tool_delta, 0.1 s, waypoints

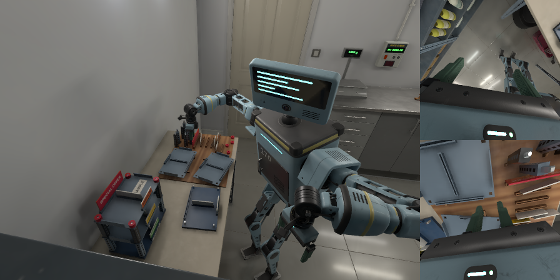R -129 866 1271, 0 100 -1, 17 1 98, 32. L 276 714 410, 0 100 0, -37 0 93, 110. Base. Camera 1032, 0 58 82, 100 0 0

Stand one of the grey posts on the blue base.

R529578493500500494500 L500500500500500500500 B500500500
